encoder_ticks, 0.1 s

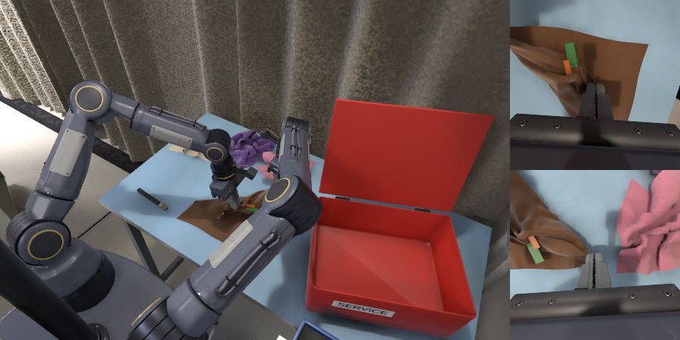R joints 8 58 32 58 -37 73 -67, 627 -123 89, 1 20 -98, 100 0 1, 1. L joints -7 54 37 88 -44 58 -27, 469 -66 84, 1 -20 -98, -100 -5 0, 2. Torso joints 517. Base. Camera -18 -448 868, 59 37 -72, 54 -84 0
2138,2712,2413,2703,1627,2882,1286,1,1965,2659,2464,3046,1545,2713,1743,2,517,0,0,2048

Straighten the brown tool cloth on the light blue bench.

2141,2709,2413,2706,1629,2883,1284,0,1990,2649,2476,3016,1554,2755,1672,0,517,0,0,2048
